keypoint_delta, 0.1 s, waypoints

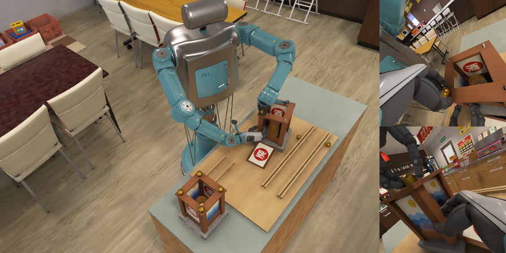R 269 1169 1055, 45 34 83, 88 1 -48, 18, tips 16 30 124, 21 62 125, 4 64 125. L 273 1047 1061, 0 100 0, 6 0 -100, 26, tips 16 -26 124, 24 -67 125, 6 -68 125. Base. Camera 2101, -7 73 68, 100 10 0

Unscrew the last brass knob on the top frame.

R500499501512501492486501506t502519494i499486495m500493498 L501500500489501507511501495t499497500i500503500m500503500 B500500500
